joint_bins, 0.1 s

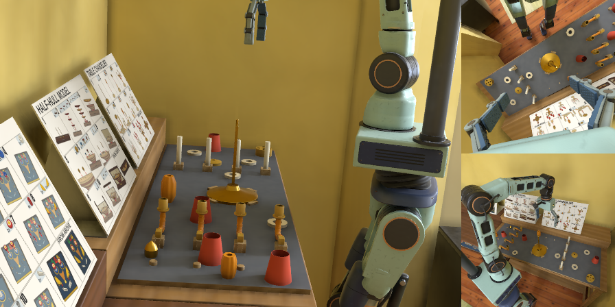R joints 17 3 5 99 0 78 -11, 426 -80 1252, 0 0 -100, 0 100 0, 137. Torso joints 439. Base. Camera 9 1759 1418, 24 -94 -26, -96 -26 6

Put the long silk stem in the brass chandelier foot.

125 134 130 126 128 126 139 179 128 128 128 128
